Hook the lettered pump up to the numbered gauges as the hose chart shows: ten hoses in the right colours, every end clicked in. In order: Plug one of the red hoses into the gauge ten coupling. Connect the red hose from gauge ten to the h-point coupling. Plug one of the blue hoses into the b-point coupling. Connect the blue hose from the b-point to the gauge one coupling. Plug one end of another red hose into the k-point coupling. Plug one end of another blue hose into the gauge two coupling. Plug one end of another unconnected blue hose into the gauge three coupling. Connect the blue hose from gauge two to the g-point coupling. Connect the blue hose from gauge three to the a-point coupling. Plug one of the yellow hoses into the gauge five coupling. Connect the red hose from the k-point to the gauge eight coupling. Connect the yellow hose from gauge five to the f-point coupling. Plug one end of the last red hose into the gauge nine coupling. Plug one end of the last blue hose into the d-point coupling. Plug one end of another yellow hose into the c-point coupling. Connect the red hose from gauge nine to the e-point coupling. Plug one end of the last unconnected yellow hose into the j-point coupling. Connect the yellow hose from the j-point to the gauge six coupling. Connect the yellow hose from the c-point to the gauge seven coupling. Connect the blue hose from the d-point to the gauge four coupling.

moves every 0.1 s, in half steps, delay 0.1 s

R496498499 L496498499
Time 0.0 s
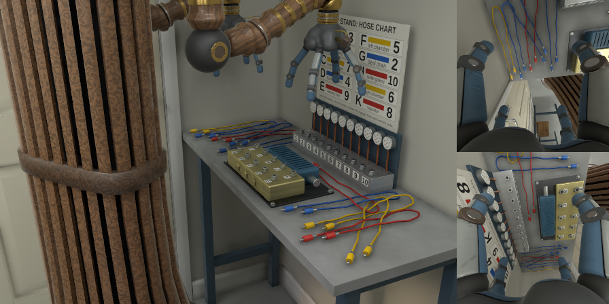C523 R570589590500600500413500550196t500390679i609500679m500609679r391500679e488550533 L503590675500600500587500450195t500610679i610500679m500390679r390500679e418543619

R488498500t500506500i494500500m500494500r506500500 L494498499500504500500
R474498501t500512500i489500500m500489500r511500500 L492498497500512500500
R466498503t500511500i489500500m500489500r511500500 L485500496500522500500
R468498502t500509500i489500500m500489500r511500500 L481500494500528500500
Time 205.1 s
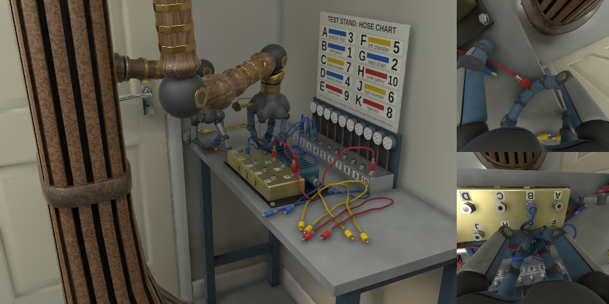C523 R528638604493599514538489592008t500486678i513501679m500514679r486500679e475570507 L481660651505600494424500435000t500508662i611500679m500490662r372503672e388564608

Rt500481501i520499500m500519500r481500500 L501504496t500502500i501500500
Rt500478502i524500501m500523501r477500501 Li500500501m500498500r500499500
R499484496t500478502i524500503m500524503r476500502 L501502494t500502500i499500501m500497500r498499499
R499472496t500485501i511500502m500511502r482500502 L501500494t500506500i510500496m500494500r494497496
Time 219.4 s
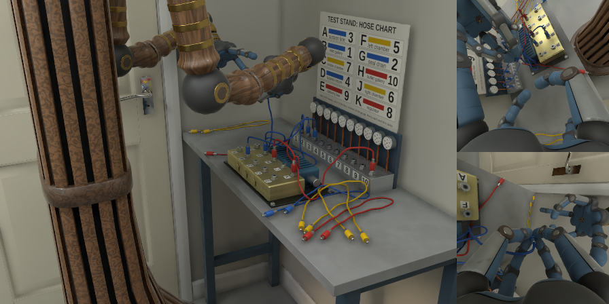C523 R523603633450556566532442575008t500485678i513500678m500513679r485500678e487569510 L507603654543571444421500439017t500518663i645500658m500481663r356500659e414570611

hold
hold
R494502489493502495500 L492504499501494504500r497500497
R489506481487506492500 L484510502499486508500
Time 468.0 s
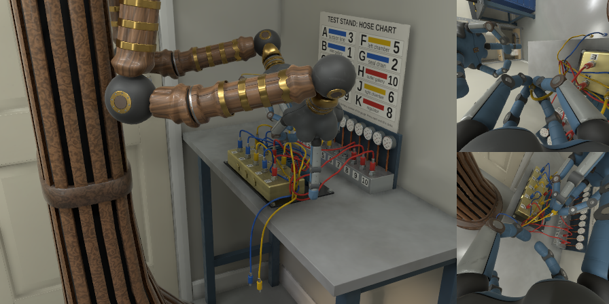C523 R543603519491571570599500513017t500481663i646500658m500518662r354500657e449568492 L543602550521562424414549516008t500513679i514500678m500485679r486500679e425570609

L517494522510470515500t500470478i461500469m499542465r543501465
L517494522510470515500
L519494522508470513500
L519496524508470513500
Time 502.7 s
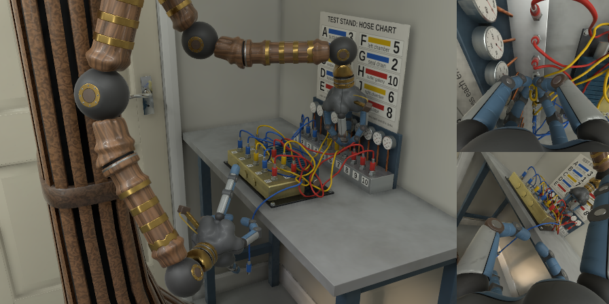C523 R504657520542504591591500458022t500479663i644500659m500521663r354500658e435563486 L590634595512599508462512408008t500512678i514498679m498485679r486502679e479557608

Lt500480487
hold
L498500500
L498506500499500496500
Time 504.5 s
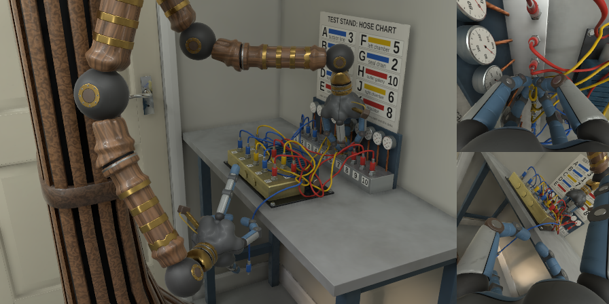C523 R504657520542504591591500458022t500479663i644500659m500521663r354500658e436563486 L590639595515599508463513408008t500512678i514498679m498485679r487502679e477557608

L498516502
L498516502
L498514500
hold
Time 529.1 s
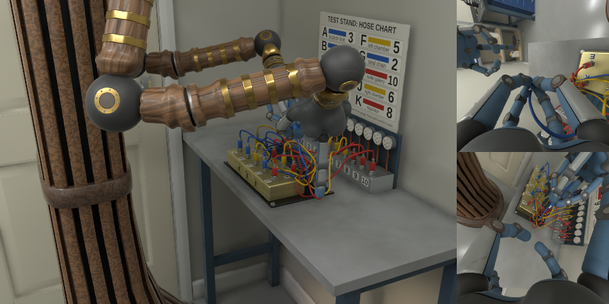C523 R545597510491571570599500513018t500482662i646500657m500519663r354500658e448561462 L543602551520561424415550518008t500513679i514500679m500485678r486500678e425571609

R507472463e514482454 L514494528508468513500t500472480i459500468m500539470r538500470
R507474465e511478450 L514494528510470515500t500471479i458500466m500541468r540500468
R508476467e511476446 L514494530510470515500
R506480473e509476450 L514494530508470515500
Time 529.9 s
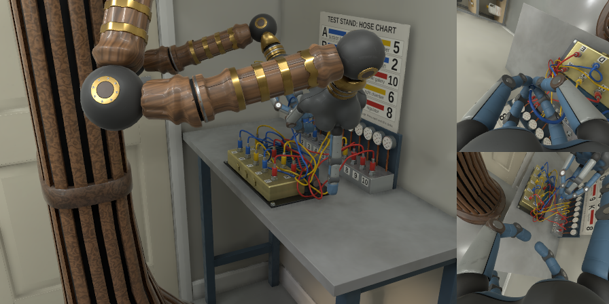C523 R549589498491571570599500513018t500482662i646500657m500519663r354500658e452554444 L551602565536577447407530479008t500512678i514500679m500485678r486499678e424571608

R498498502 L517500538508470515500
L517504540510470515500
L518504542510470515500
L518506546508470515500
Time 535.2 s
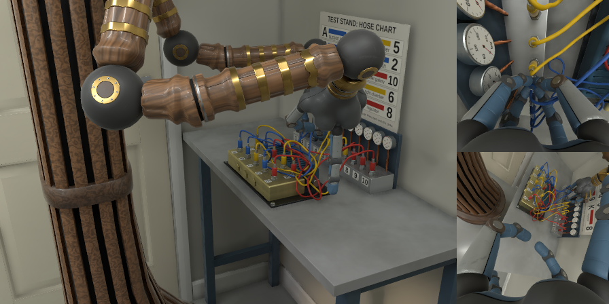C523 R549589498491571570599500513018t500482662i646500657m500519663r354500658e452554444 L577640626513599506463510408008t500512678i514500679m500485678r486499678e463564617

Lt500472479i459500467m500540468r539501468
L498498502t500483487i472500478m500528479r526501479
Lt500507498i499500494m500501494r500501494
Lt500519501i520500500m500482500r481500500
L496484501t500518500i523499501m500477502r477500502
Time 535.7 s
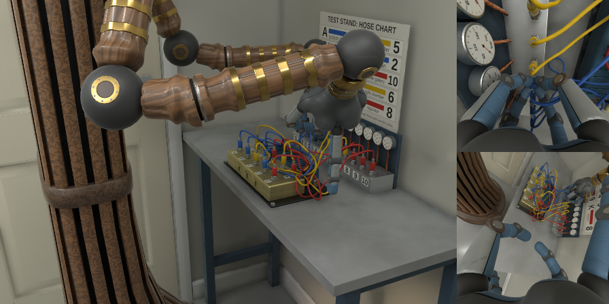C523 R549589498491571570599500513018t500482662i646500657m500519663r354500658e452554444 L577640626513599506463510408011t500516677i515501676m500485676r484501676e463564617

L498466500t500519502i525499503m501475504r475499504
L500450502t500509501i521498503m502479504r482500503
L500434502500500500500t500504501i517497502m503484502r488500501
L494420497498502500500i511497501m503491501
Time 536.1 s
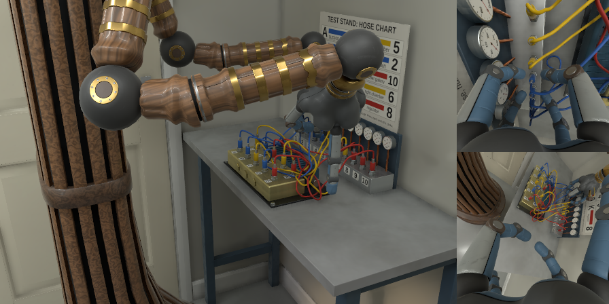C523 R549589498491571570599500513018t500482662i646500657m500519663r354500658e452554444 L576632625515599506463511408055t500536679i538502678m498461679r460500679e461564616

L485412490498508498500i506497501m503496500r499500500
L475422481495518495500i499499500m502502500r506500500
L468438472493526491500i492501500m500507500r508500500
L466454470490530487500i490501500m499508500r507500500
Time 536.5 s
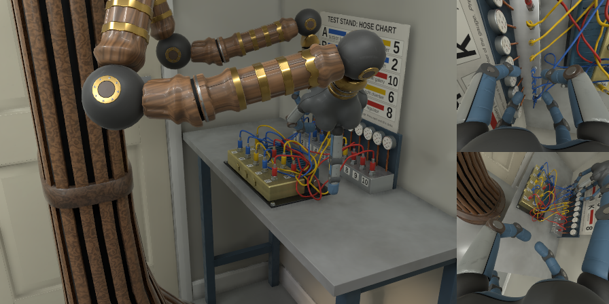C523 R549589498491571570599500513018t500482662i646500657m500519663r354500658e452554444 L573615622519598502454511412060t500536679i545499679m501456679r459500679e458566616

L468466470490532485500m499507500
L472472469490532485500
L474472471490532485500
L472472471492532485500
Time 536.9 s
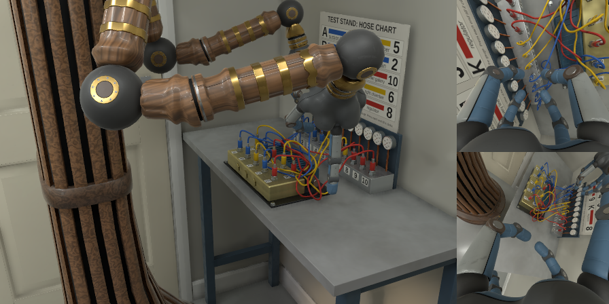C523 R549589498491571570599500513018t500482662i646500657m500519663r354500658e452554444 L567607615529595489436512424053t500536679i536500679m500464679r464500679e447568614

L472474471492532485500
L472474471490532485500
L472474471490532485500
L474476475490528487500
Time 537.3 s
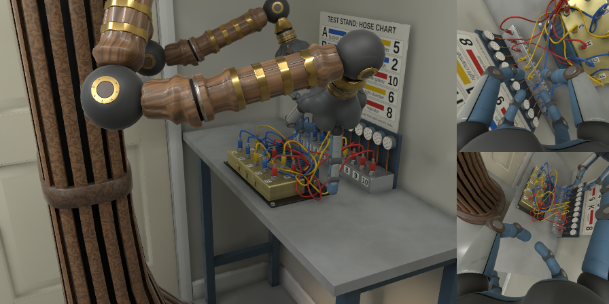C523 R549589498491571570599500513018t500482662i646500657m500519663r354500658e452554444 L561601608536590475420516442052t500536679i536500679m500464679r464500679e438570613

L479478481492524489500
L484484484495518493500
L488490487495512495500
L493494495
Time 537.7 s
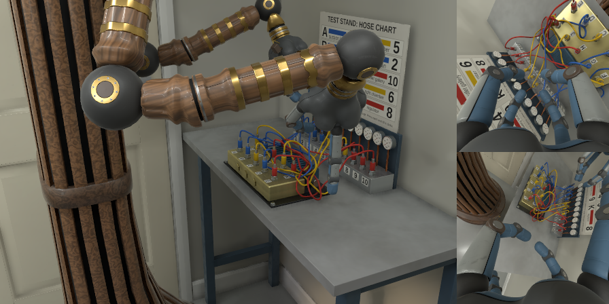C523 R549589498491571570599500513018t500482662i646500657m500519663r354500658e452554444 L557597603538586465413520455052t500536679i536500679m500464679r464500679e434570612

hold
L496498503500502500500
hold
hold
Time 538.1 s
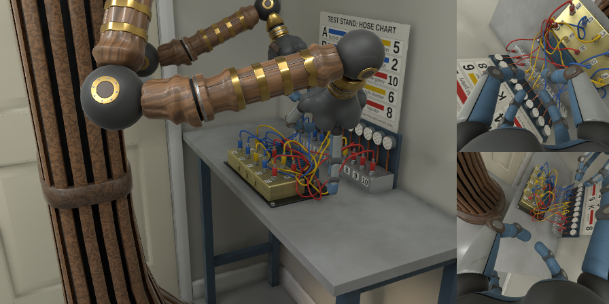C523 R549589498491571570599500513018t500482662i646500657m500519663r354500658e452554444 L557596603538585464412520456052t500536679i536500679m500464679r464500679e433570612

hold
hold
hold
hold
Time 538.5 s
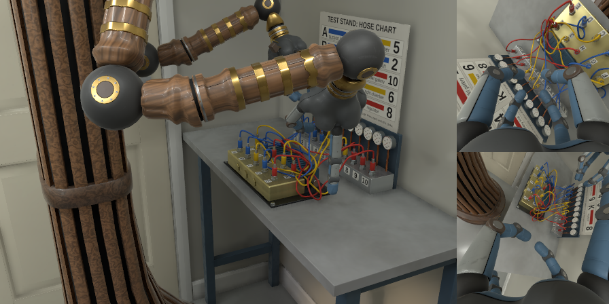C523 R549589498491571570599500513018t500482662i646500657m500519663r354500658e452554444 L557596603537585464412520456052t500536679i536500679m500464679r464500679e433570612

hold
hold
hold
hold
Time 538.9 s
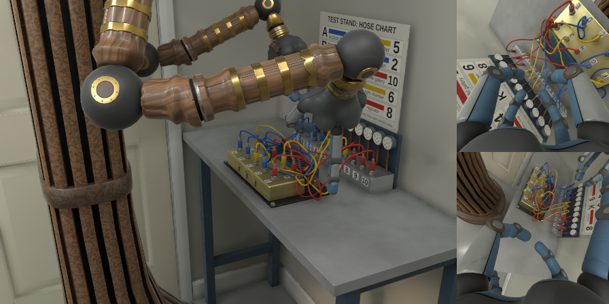C523 R549589498491571570599500513018t500482662i646500657m500519663r354500658e452554444 L557596603537585464412520456052t500536679i536500679m500464679r464500679e433570612

done
